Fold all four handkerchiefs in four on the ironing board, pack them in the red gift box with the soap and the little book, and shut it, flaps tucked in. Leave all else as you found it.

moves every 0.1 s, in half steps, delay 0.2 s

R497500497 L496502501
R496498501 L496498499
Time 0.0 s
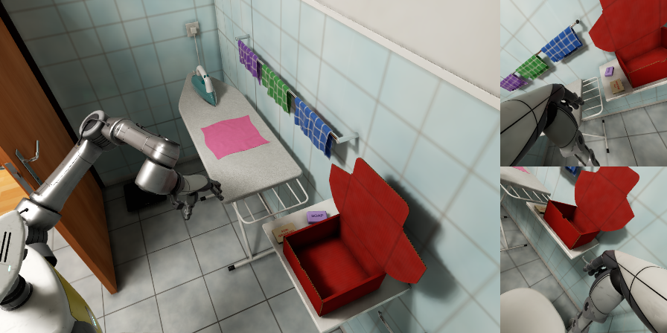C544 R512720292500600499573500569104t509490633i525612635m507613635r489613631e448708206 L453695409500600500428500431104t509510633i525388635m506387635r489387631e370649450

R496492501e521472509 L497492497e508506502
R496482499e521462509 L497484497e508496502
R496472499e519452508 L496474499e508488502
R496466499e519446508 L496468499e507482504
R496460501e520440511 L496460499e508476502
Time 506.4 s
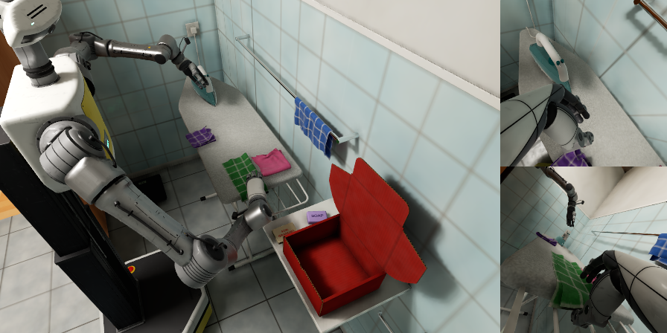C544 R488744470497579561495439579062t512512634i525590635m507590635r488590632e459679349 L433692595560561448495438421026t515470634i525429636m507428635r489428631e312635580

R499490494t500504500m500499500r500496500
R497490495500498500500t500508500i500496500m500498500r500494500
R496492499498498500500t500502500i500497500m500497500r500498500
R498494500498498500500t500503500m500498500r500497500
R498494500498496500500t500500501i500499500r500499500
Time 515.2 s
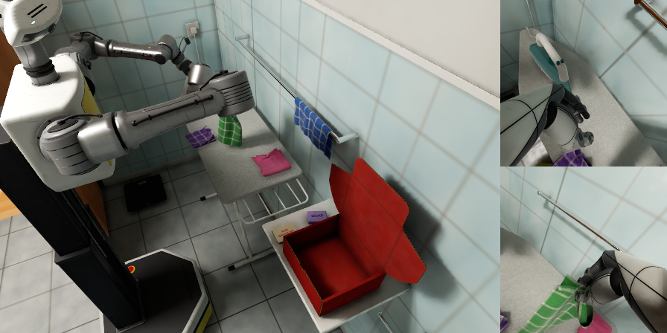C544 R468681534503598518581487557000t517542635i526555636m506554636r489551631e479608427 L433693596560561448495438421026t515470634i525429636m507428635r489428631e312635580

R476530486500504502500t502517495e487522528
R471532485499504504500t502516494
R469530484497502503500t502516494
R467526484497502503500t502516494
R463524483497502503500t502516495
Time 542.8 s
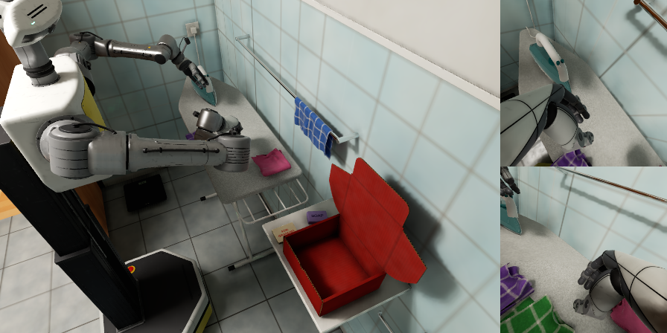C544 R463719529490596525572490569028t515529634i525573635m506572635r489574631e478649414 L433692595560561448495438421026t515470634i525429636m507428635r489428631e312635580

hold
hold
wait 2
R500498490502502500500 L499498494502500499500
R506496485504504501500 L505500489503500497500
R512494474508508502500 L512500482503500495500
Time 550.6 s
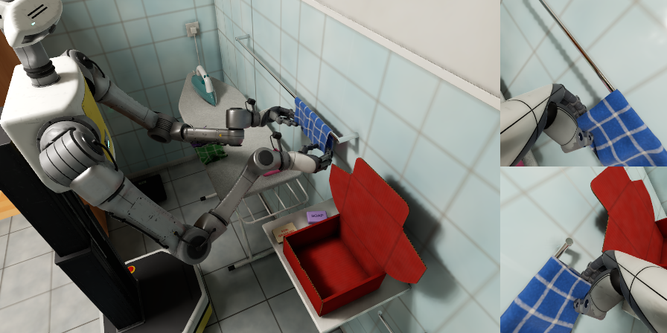C544 R551686461558522579578513439027t515529634i525572636m507572635r489573631e443699375 L533686504591518462465482408026t515470634i525429636m507428635r489428631e396697513

R499500498
L497500497
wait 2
Rt500501500i500498500m500498500r500499500 Lt500498500i500502500m500501500r500502500
Rt500502500m500499500r500498500 Lt500496500
Rt500507499i500496499m500498499r500498500 Lt501492498i500505498m500502499
Rt500499500i500499500m500499500 Lt500499500i500501500m500501500
Rt500504499i500497499m500498499r500498500 Li500501500r500502500
Rt500508498i500495499m500497499r500494500 Lt499502501i500498501m500499501
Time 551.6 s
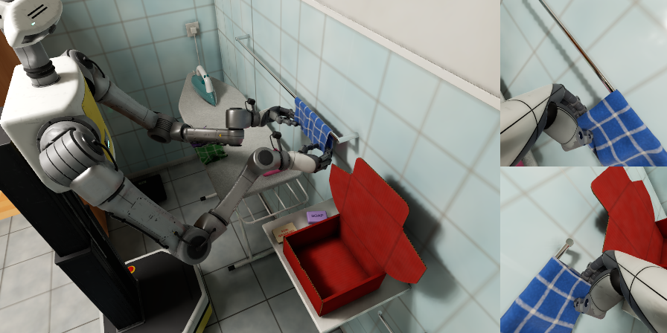C544 R551686461558522579578513439020t516533634i525569635m507570635r489571631e443699375 L533686504591518462465482408017t516465633i525432635m506430635r489430631e395697513

Rt501513497i499493498m500496499 Lt500495499i500502499m500501500
Rt500509498r500496500 Lt500501500i500499500m500501500
Rt500506498i500496499m500497500r500497500 Lt500496499i500503499m500502499r500502500
Rt499503499i500497500 Lt500501501i500499501m500501500r500501500
Rt499502500m500498500r500498500 Lt500502500i500498500m500499500r500501500
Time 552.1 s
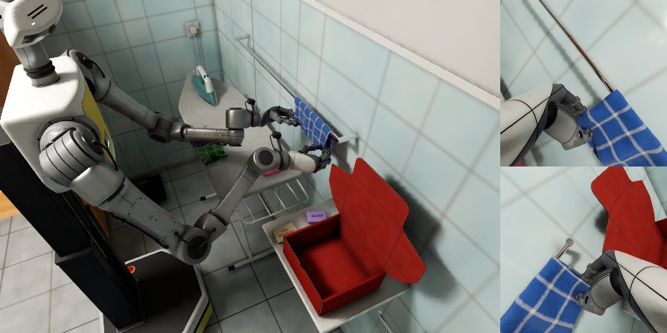C544 R551686461558522579578513439003t518544631i524561633m507565634r489564631e443699375 L533686504591518462465482408018t516465634i525432635m506431635r489432631e395697513

Rt499502500i500498500m500498500r500498500 Lt500497499i500501500m500501500
Rt499502500m500498500r500497500 Lt500500501i500501500m500501500
Rt499499501i500499500 Lt499500500i500499500m500500501
Rt499497501i500500501r500498500 Lt500495499i500502500m500502500
Rt499496502m500500501r500498500 Lt500501500i500501500m500501500
Ri500501501 Lt500499500i499500500r500502500
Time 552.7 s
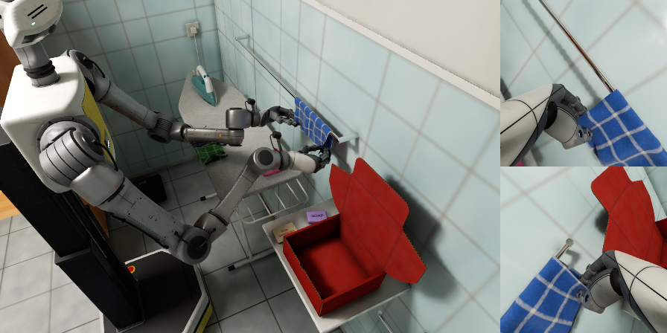C544 R551686461558522579578513439003t517542633i524560635m507562635r489559631e443699375 L533686504591518462465482408014t516463634i525433635m506433635r489433631e395697513

Rt499497501i500502500r500501500 Lt500495499i500502499m500502499
Rt499497501i500503500m500501500r500504500 Lt500500501i500502500m500503500
Rt499496501i501503500m500502500r500506500 Lt500499500i500501500m500501500
Ri501502501 Lt500495498i500503499m500502499r500504500
Lt501487496i499507498m500504499r500505500
Rt500501500m500499500r500499500 Lt500502501i500499501m500500501r500501500
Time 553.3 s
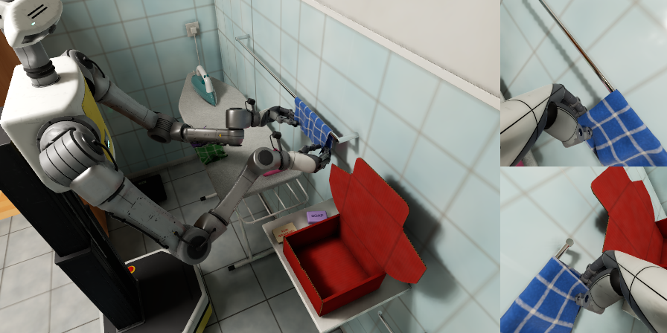C544 R551686461558522579578513439010t516537634i525564635m507564635r489564631e443699375 L533686504591518462465482408006t517458633i524437634m506436634r489437631e395697513

Rt500503499i499499499m500499500r500496500 Li501500501m500501501
Rt501508498i499496499m500498500r500494500 Lt499503501i501498501r500501500
Rt500501500i500499500m500501500r500499500 Lt500493498i500504499m500503499r500503500
Rt500503500i500498500m500499500r500498500 Lt501492498r500504500
Rt499497501i500500501r500501500 Lt500502501i500501500m500502500r500499500
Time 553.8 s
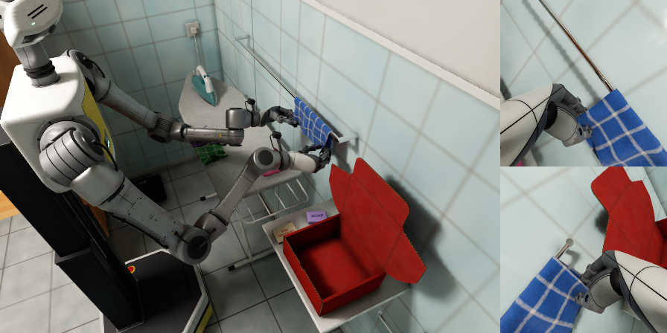C544 R551686461558522579578513439004t517542633i524561635m507563635r489560631e443699375 L533686504591518462465482408004t517457633i525438635m506438635r489439631e395697513

Rt500499500i500499500m500499500r500499500 Lt499504501i500498500m500499500r500501500
Rt500505498i500496498m500498499r500497500 Lt500498500i500501500m500501500r500502500
Rt500499500i500499499m500501500r500501500 Lt501490497i499505499m500503499
Rt500503500i500498500m500499500r500498500 Lt501489496i499506498
Rt500507498i499496499m500498499r500498500 Lt500492497i499505498m500503499r500501500
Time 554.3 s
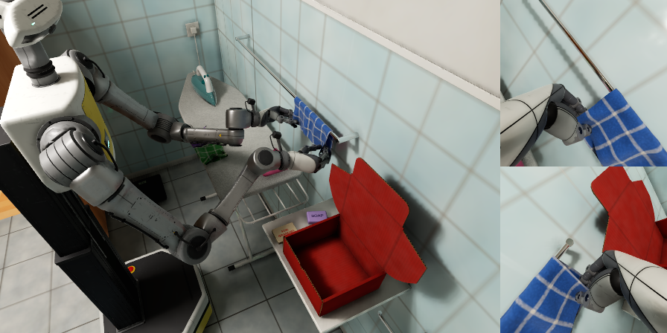C544 R551686461558522579578513439001t517543633i525559634m507562635r489559631e443699375 L533686504591518462465482408000t518454633i525440634m506440634r489442631e395697513

Rt501512496i499494498m500497499 Lt500494498r500501500
Rt499497501i500501501m500500501 Lt500493498
Rt499495501i501503501m500498501r500496500 Lt500492497
Rm500497501r500495500 Lt500492497i499506498r500501500
Rm500495500r500495500 Lt500492497
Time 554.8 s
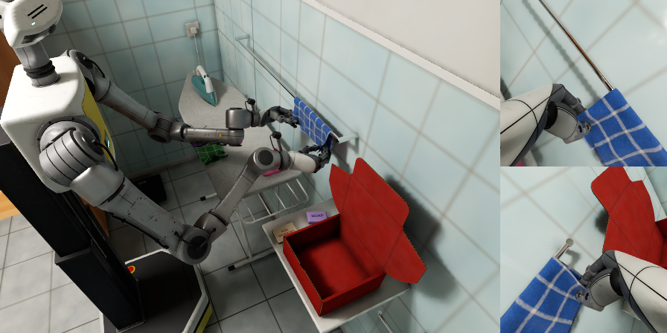C544 R551686461558522579578513439002t517541634i525560635m507559635r489555632e443699375 L533686504591518462465482408000t518453633i524440634m507441634r489443631e395697513

Rm500495500 Lt500492497
Rt500499500m500495500 Lt500492497
Rm500497500r500502500 Lt500492497
Rt500505499i499497499m500500499r500502500 Lt500492497
Rt501511497i499494498m500499498r500501500 Lt500492497
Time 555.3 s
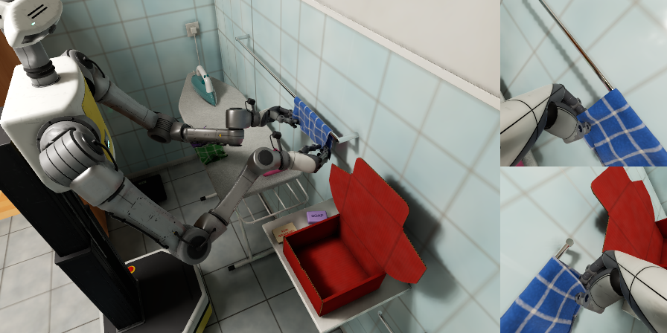C544 R551686461558522579578513439001t517539634i525561635m507553635r489551631e443699375 L533686504591518462465482408000t518453633i524440634m507441634r489444631e395697513

Rt501514495i499492497m500498498 Lt500492497
Rt501512496 Lt500492497
Rt501510496 Lt500492497
Rt501510496 Lt500492497
Rt501510496 Lt500492497
Rt501510497 Lt500492497
Rt501510497 Lt500492497
Rt501510497 Lt500492497
Rt501510496m499496498 Lt500492497
Rt501510496 Lt500492497
Rt501510496 Lt500492497
R493498494500500502500t501510496 L493496494500500502500t500492497
R482494490499498506500t500510496e515492499 L481492492499500506500t500492497e502494519
